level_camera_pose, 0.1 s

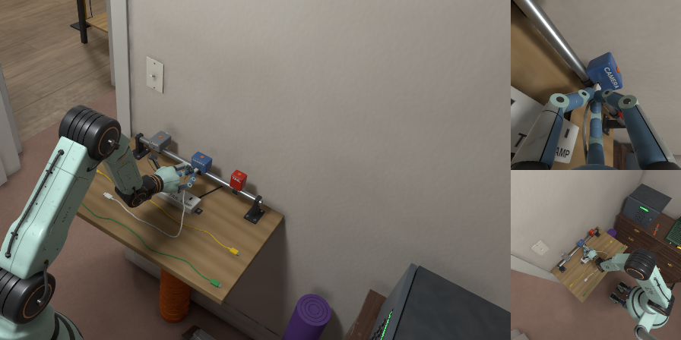R -51 1044 1089, 63 28 72, 74 -51 -44, 0, tips 0 -10 147, 3 2 144, -9 5 147. Base. Camera 1150, 11 67 73, 99 -16 0
R487761522563528572574449456000t500500500i500500500m500500500 B500500500

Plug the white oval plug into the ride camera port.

R487761523563528572574449456000t500508496i496497498m510494494
